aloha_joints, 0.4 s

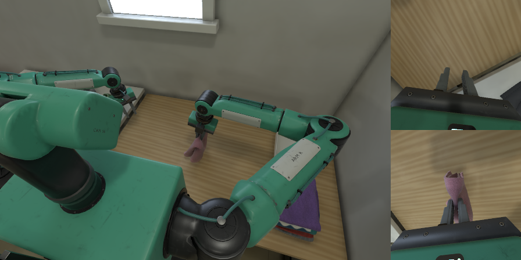R joints 86 38 -93 116 85 -76 85, 494 -84 166, 1 17 -99, -10 -98 -17, 10. L joints 99 57 -109 108 96 -72 -85, 552 284 163, -1 -12 -99, -72 69 -8, 28. Torso joints 627. Base. Camera -28 -255 871, 60 22 -77, 28 -96 -5
[1.720, 0.990, -1.910, 1.885, 1.669, -1.250, -1.483, 0.26, 1.494, 0.658, -1.631, 2.030, 1.489, -1.331, 1.476, 0.09, 0.627, 0.000, 0.000, 0.000]

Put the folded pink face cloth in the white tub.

[1.716, 0.989, -1.912, 1.884, 1.665, -1.246, -1.483, 0.26, 1.496, 0.758, -1.622, 1.962, 1.531, -1.331, 1.271, 0.05, 0.630, 0.000, 0.000, 0.000]
